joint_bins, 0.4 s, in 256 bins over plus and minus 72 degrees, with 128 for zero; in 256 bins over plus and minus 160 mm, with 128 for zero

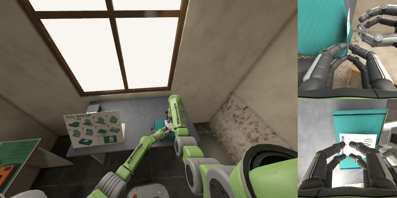R joints 8 21 17 63 45 -127 -134, 575 -267 134, -1 0 -100, -99 16 1, 8, tips 19 -12 147, 18 12 146, -18 12 147, -18 -11 147. L joints -37 -9 43 36 86 -26 98, 490 -233 112, 45 -81 -38, 18 -33 93, 0, tips 18 5 145, 18 -5 145, -18 -4 146, -18 6 146. Torso joints 821. Base. Camera 113 -13 891, 70 -10 -71, -14 -99 0

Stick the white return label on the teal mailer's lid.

128 132 119 121 117 147 117 15 128 128 128 128 128 128 128 128 128 128 128 128 128 130 126 128 129 128 127 0 128 128 128 128 128 128 128 128 128 128 128 128 128 128 128 128
